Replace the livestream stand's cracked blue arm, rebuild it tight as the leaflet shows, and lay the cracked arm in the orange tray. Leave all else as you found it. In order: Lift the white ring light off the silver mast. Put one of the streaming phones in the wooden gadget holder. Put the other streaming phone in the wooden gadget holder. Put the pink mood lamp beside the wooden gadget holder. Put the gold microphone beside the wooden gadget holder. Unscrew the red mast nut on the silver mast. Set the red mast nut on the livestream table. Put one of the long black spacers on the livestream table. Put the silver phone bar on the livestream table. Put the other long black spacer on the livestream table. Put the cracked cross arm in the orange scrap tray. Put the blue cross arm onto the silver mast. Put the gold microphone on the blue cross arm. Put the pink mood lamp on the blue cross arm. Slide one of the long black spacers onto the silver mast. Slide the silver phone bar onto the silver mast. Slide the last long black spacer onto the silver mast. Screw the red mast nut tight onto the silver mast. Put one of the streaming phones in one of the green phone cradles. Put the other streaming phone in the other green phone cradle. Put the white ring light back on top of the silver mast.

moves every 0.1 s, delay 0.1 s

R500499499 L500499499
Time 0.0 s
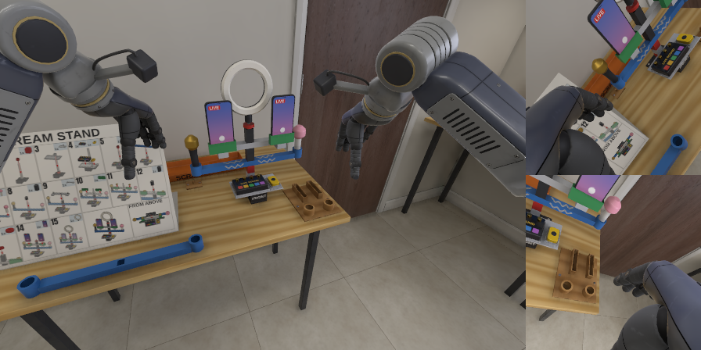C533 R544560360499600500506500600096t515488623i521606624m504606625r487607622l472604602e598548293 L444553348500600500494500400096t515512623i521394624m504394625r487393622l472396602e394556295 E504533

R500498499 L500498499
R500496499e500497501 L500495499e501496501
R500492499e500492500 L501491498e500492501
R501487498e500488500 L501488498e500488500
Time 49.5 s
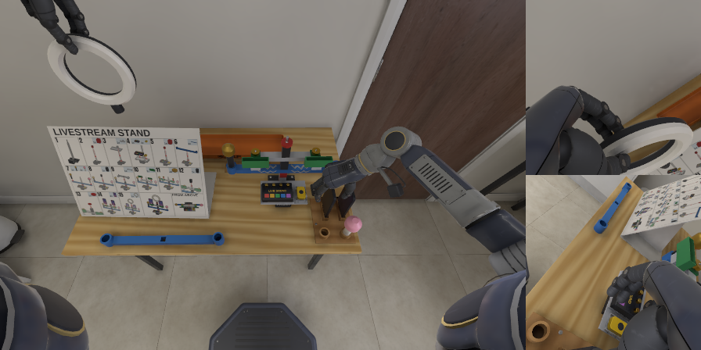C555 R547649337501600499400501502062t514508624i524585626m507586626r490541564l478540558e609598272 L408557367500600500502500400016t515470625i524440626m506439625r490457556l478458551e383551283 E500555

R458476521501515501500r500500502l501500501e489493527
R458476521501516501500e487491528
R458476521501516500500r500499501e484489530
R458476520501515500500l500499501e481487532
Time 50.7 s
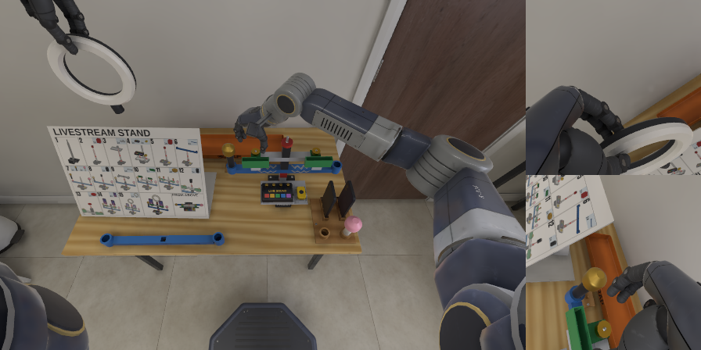C555 R488627367500600499425500566062t514508624i524585626m507586626r490540566l479539560e578582310 L408557367500600500502500400016t515470625i524440626m506439625r490457556l478458551e383551282 E500555

R464522518501514500500
R470520515501511500500
R481515510501508500500
R490510505501505500500
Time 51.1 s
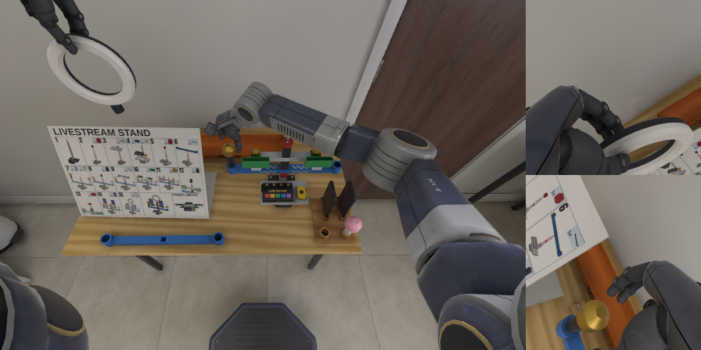C555 R473635375500600499439501579062t514508624i524585626m507586626r490540566l479539560e559582314 L408557367500600500502500400016t515470625i524440626m506439625r490457556l478458551e384551282 E500555

R497505502501503500500
hold
hold
hold
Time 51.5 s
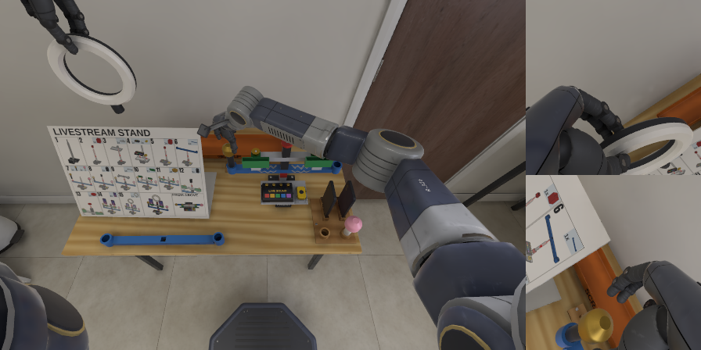C555 R471637376500600500442500581062t514508624i524585626m507586626r490540566l479539560e554583315 L408556367500600500502500400016t515470625i524440626m506439625r490457556l478458551e383551282 E500555

hold
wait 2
R502499498
hold
hold
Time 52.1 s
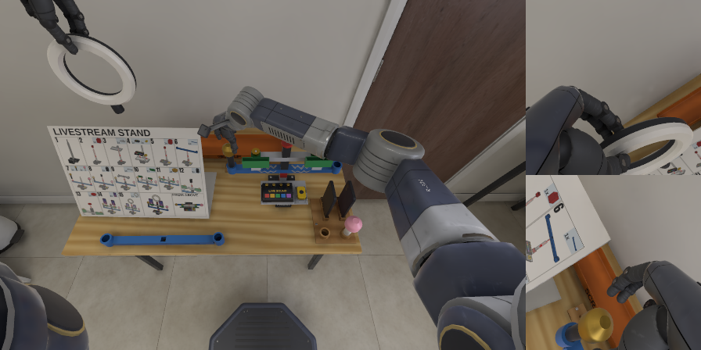C555 R471637376500600500442500581062t514508624i524585626m507586626r490540566l479539560e554583315 L408557367500600500502500400016t515470625i524440626m506439625r490457556l478458551e384551282 E500555

hold
R501504498t501505500i500496500m500496500
R501508498500500501500i500495500m500495500
R501511499t500505500m500495500
R502511499t500505500i500495500m500495500
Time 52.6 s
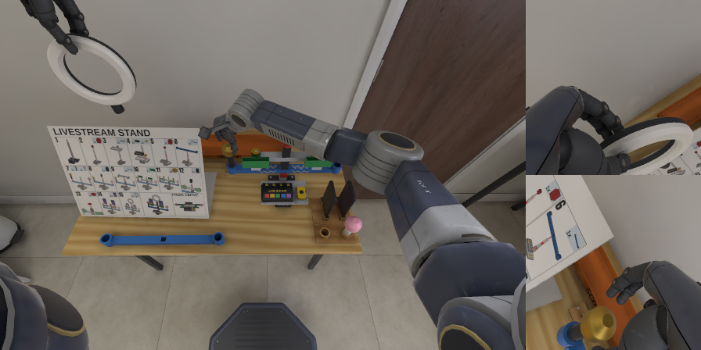C555 R471639376500600500442500581056t515511624i524582626m507583626r490540566l479539560e554584314 L408557367500600500502500400016t515470625i524440626m506439625r490457556l478458551e384551282 E500555

R501510498i500495500m500495500
R501507499t500504500i500495500m500494500
R501503499t500504500i500494500m500494500
R501500499500499501500t500504500i500494500m500494500
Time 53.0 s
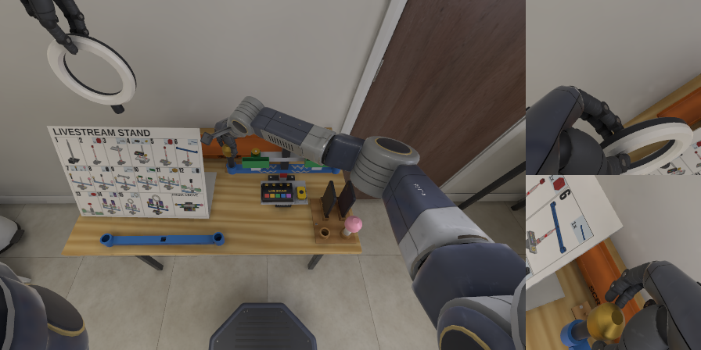C555 R471644376500600500442500581045t515516624i524576626m507576626r490540566l479539560e554586313 L408557367500600500502500400016t515470625i524440626m506439625r490457556l478458551e383551282 E500555

Rt500504500i500494500m500494500 Lt505471489m499510496
R502499499500500500500t500504500i500494500m500494500
Rt500501500i500499500m500499499
Rt500508499i499497499m500497498r500500499l500501499
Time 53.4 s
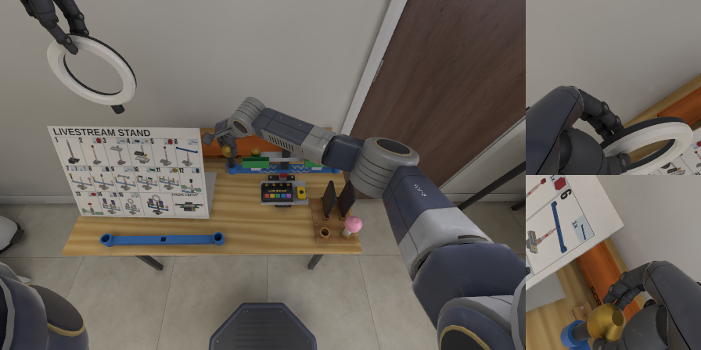C555 R471644376499600500441499581036t515518625i524570626m507570626r490540566l479539560e554586313 L408557367500600500502500400016t516470625i524439626m506439625r490457556l478458551e383551282 E500555

Rt501515497i499494498m499494497r500500497l501500497
Rt501519496i499492498m499492497l501500497
Rt501517496r500500497l501501497
Rt501518496i499491498m500491497r500500497l501500497
R501498498r500500497l500500498
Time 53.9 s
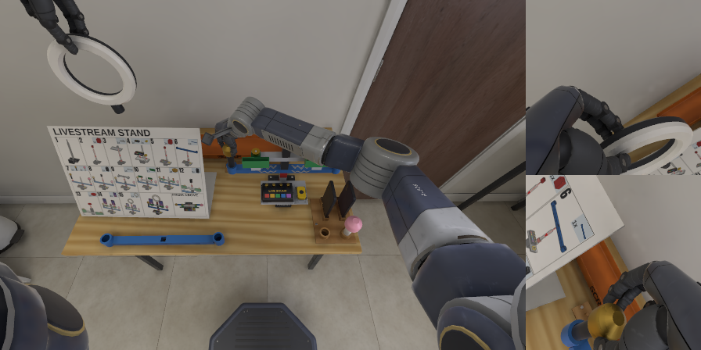C555 R471644376499600500441500581034t515521624i524570625m506570625r490540562l479540556e554586313 L408557367500600500502500400016t516470625i524439626m506439625r490457556l478458551e384551282 E500555

R501489498r500500497l500500498e500493503
R502478498e502488505
R502466498m500491498r500501497l500501498e504485505
R502458495e504483506
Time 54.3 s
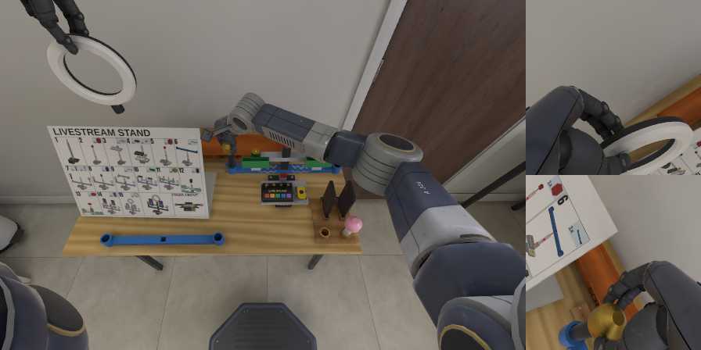C555 R471640376499600500441499581034t515521624i524569625m506570625r491540559l479540554e555584314 L408557367500600500502500400016t516470625i524439626m506439625r490457556l478458551e384551282 E500555

R502453490500498500500e506480506
R503451484500497500500r499501499l500501499e509480505
R506451480500497500500e513481503
R511454478500496500500e515482502
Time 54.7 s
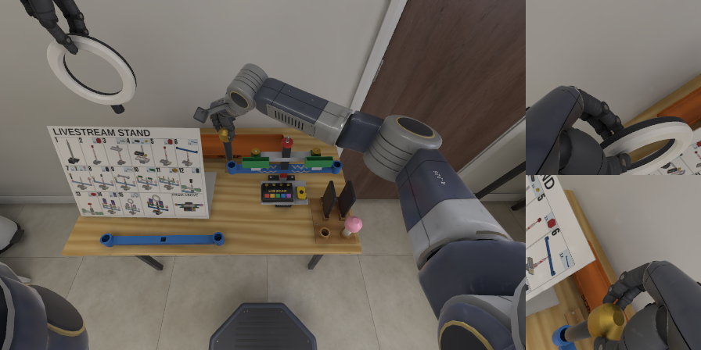C555 R471620372499600500440499580034t515521624i524569625m506570626r490541557l479541552e559575316 L408556367500600500502500400016t516470625i524439626m506439625r490457556l478458551e384551282 E500555

R520462474499495500500r500501499l500501499e523486499
R530471470499494500500
R538484469499494500500
R543493470499494500500
